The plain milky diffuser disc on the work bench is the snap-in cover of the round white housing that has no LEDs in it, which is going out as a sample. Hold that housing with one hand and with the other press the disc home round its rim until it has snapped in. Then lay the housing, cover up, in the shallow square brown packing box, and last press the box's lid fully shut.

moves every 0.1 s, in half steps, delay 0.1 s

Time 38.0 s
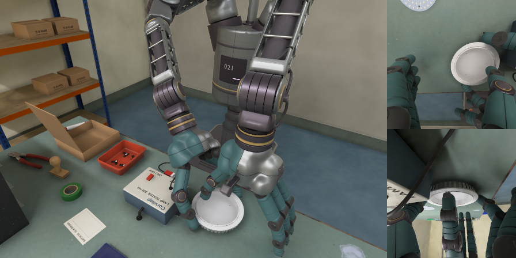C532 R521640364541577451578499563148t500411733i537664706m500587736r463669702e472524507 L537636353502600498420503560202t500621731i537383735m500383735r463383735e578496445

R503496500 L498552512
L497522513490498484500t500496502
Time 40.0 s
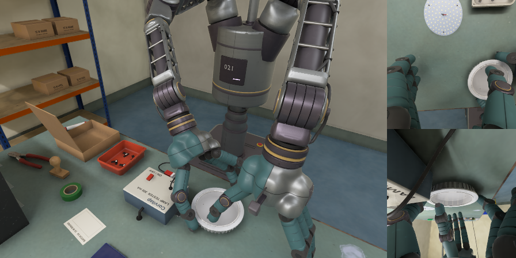C532 R521640364541577451578499563148t500411733i537664706m500588736r463669702e471524507 L542636334490598485420501560202t500619732i537383735m500383735r463383735e587499442

R500494503 L560478553t500501499
L572494569t500503498
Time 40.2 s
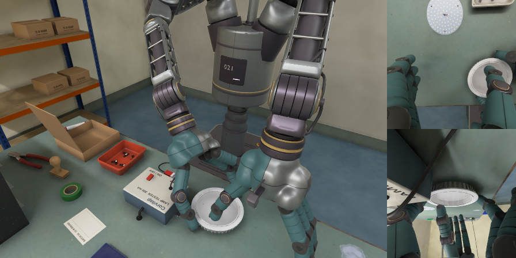C532 R521640364541576451578499563148t500411733i537664706m500587736r463669702e472524507 L544633336493598483419505559202t500616734i537383735m500383735r463383735e587491443

L570504569e544444503
L544522548501500498500
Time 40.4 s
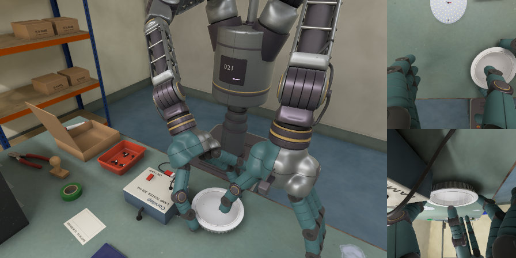C532 R521640364541577451577499563148t500411733i537664706m500587736r463669702e472524507 L552632343494598482419506559202t500617733i537383735m500383735r463383735e591480444

R500496503 L516538521501500496500
L497550510499498492500t500501500
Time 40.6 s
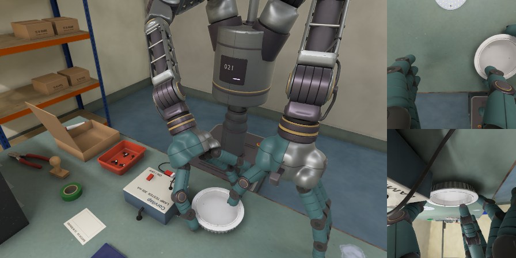C532 R521640364541577451578499563148t500411733i537664706m500587736r463669702e472524507 L558633348494598480419506559202t500619732i537383735m500383735r463383735e595475445

L497562510498496487500
R502496501 L497564513493496486500
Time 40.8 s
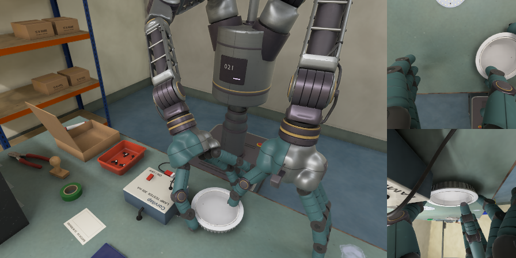C532 R521640364541577451578499563148t500411733i537664706m500588736r463669702e472524506 L558635348493598482420505559202t500620731i537383735m500383735r463383735e596477444

L494554516
R504496501 L494514516493498484500t500496502
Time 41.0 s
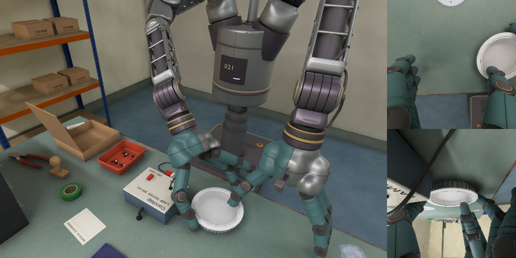C532 R521640364541577451578499563148t500410733i537664706m500587736r463669702e472524506 L559636347490598484420502559202t500623730i537383735m500383735r463383735e599480443

R504494501 L493472515496498486500t500494503
R500494503 L491462511495500488500t500495502
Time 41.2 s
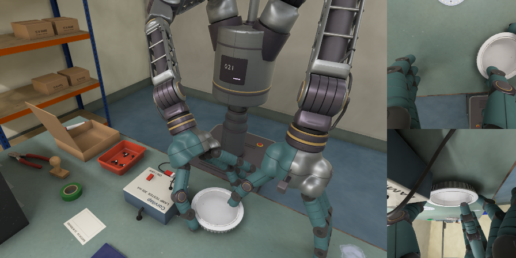C532 R521640364541577451578499563148t500411733i537664706m500587736r463669702e472524506 L559637348489598485419500559202t500622731i537383735m500383735r463383735e600480443

R502494504 L495472506t500498501
Lt500500499
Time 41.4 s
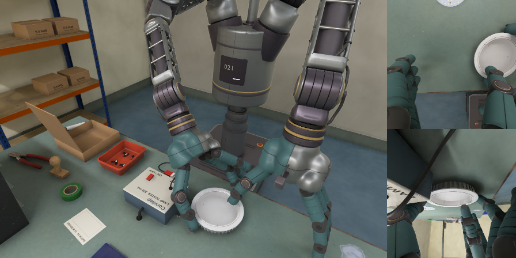C532 R521640364541577451578499563148t500411733i537664706m500587736r463669702e472524507 L557633348491598484419502559202t500619733i537383735m500383735r463383735e598476444

R503494503 L503500503498500496500t500501499
L502496501
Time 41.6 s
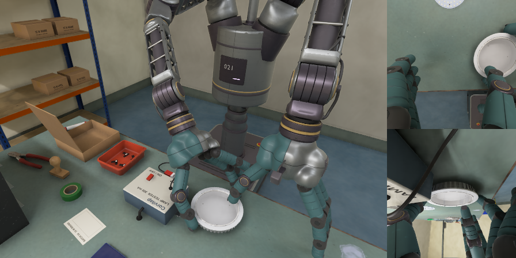C532 R521640364541576451578499563148t500411733i537664706m500587736r463669702e472524507 L557632348493598483419505559202t500618733i537383735m500383735r463383735e595475445

R500494503 L503486503t500501500
R499494504 L504476501t500501500
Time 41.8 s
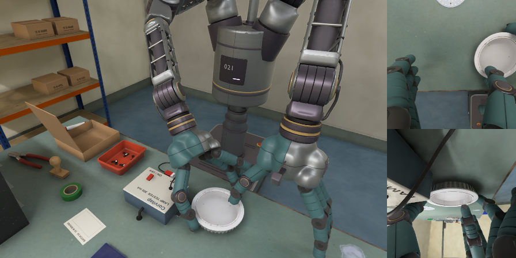C532 R521640364541577451578499563148t500411733i537664706m500587736r463669702e472524507 L558632348494598483419505559202t500619732i537383735m500383735r463383735e595475445

R498484506 L515456495
R494470510 L525438489503500500500
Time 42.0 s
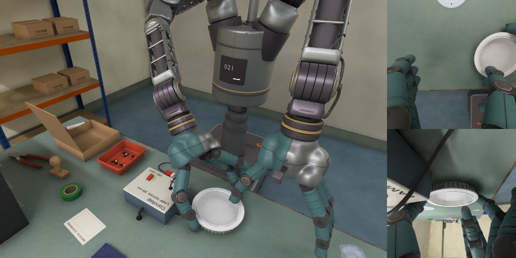C532 R522640363541577451578499563148t500411733i537664706m500587736r463669702e472524506 L559631348494598483419505559202t500619732i537383735m500383735r463383735e595473445

R489444517 L543424487506498500500
R484426525 L557422485510496498500
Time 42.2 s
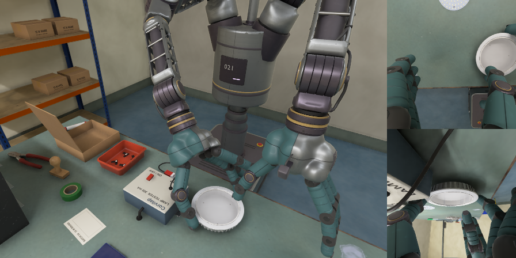C532 R521638364541576450578499563148t500411733i537664706m500587736r463669702e470521507 L561625347494598483419506559202t500620732i537383735m500383735r463383735e597470446

R475414536503500500500 L573428486514494496500
R464416548506502502500 L580438486517492496500
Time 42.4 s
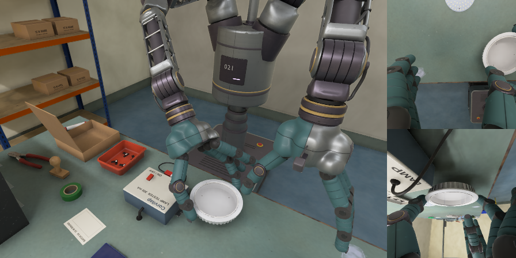C532 R519631366541576450578499562148t500411733i537664706m500587736r463669702e466514509 L566617345495599485419504558202t500620732i537383735m500383735r463383735e601467446

R453426562509504502500 L579450491518492494500
R446436573513506503500 L570460491515492495500
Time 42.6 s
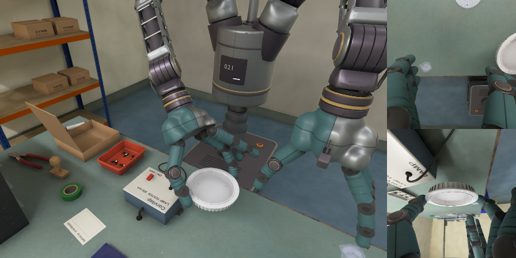C532 R516623371539577450579499561148t500411733i537664706m500587736r463669702e461504512 L575611344497600491417502556202t500620732i537383735m500383735r463383735e604467446

R436450579515506504500 L549470495511494496500
R431456581515508504500 L533480499505496497500
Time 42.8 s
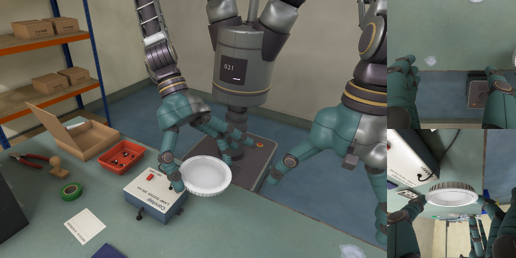C532 R510617378537579451581499559148t500411733i537664706m500587736r463669702e457493516 L582607343498600497416500554202t500620732i537383735m500383735r463383735e606470445

R421470580516508506500e482436534 L514490502503498497500
R417478576516508506500
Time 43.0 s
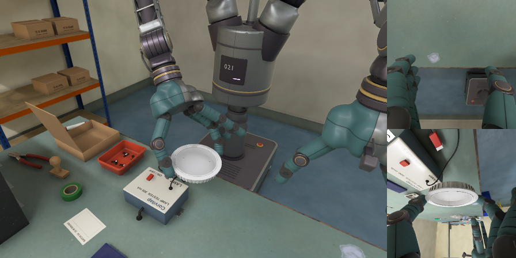C532 R503612386533582453583498556148t500411733i537664706m500587736r463669702e454483521 L586605342499600499415499552202t500620732i537383735m500383735r463383735e608472444

R412486572518508507500
R409492570518510507500 L500496503
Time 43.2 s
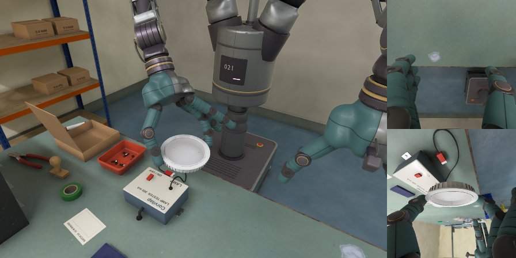C532 R495610394530584455585498552148t500411733i537664706m500587736r463669702e452475525 L586605342499600500415499552202t500620732i537383735m500383735r463383735e607473444

R407494566518510507500
R407498566518510507500
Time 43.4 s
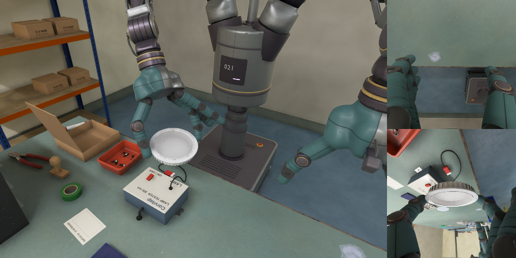C532 R485610401526587459587497549148t500411733i537664706m500587736r463669702e450471529 L586605342500600500415500552202t500620732i537383735m500383735r463383735e607473444

R403498565518510507500
R406500564515512507500
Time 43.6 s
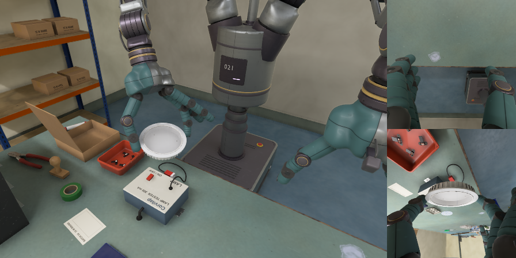C532 R476610408523590463589496545148t500411733i537664706m500587736r463669702e448467532 L586605342500600500415500552202t500620732i537383735m500383735r463383735e607473444

R404500563515512507500
R406500564516512509500
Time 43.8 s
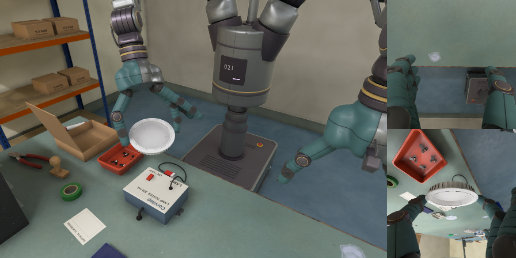C532 R466610414519592466591496542148t500411733i537664706m500587736r463669702e446465536 L586605342500600500415500552202t500620732i537383735m500383735r463383735e607473444

R403498565516510509500
R406500562515510507500
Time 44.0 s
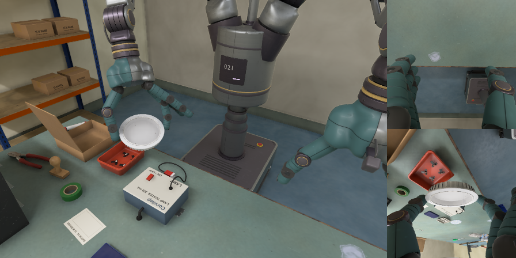C532 R456611421516594470593497537148t500411733i537664706m500587736r463669702e445463538 L587605342500600500415500552202t500620732i537383735m500383735r463383735e607473444

R400502559515510507500
R398502555512510508500
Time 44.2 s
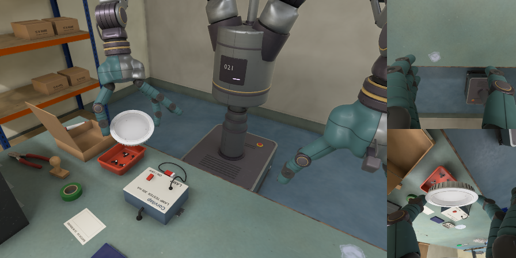C532 R447611427512596474594497534148t500411733i537664706m500587736r463669702e444462541 L587605342500600500415500552202t500620732i537383735m500383735r463383735e607473444

R398504550510510506500
R397506547510508506500
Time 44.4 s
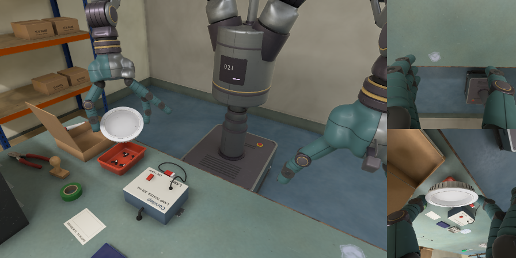C532 R436612433510597478595498531148t500411733i537664706m500587736r463669702e442462543 L587605342500600500415500552202t500620732i537383735m500383735r463383735e607473444

R394506544510508506500
R394506538508506506500
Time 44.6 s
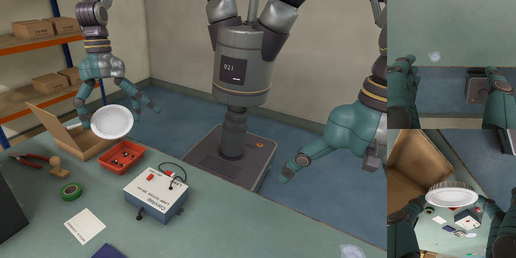C532 R425613438508598481596498528148t500411733i537664706m500587736r463669702e440464545 L587605342500600500415500552202t500620732i537383735m500383735r463383735e607473444

R399506532506506505500
R410506529505504504500
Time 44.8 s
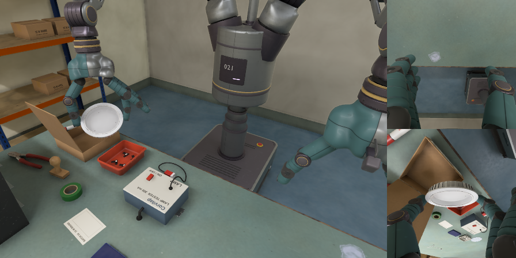C532 R414613442506599484597499526148t500411733i537664706m500587736r463669702e437467546 L586605342500600500415500552202t500620732i537383735m500383735r463383735e607473444

R433504520
R458502512502502504500
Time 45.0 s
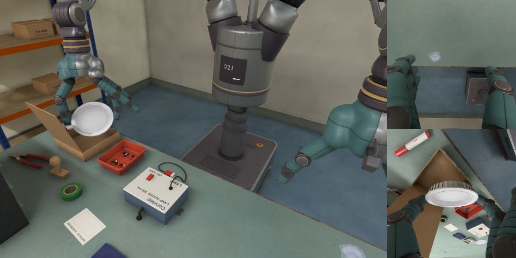C532 R404614445505599486597498524148t500411733i537664706m500587736r463669702e435471547 L586605342500600500415500552202t500620732i537383735m500383735r463383735e607472444

R482500506
hold
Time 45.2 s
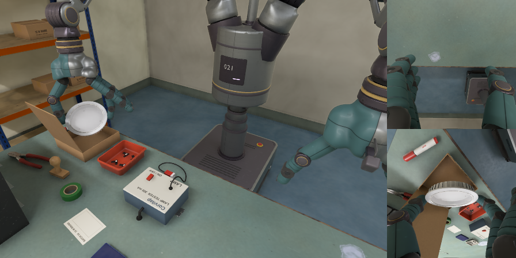C532 R399615446505599487597498524148t500411733i537664706m500587736r463669702e434473547 L586605342500600500415500552202t500620732i537383735m500383735r463383735e607472444

hold
hold
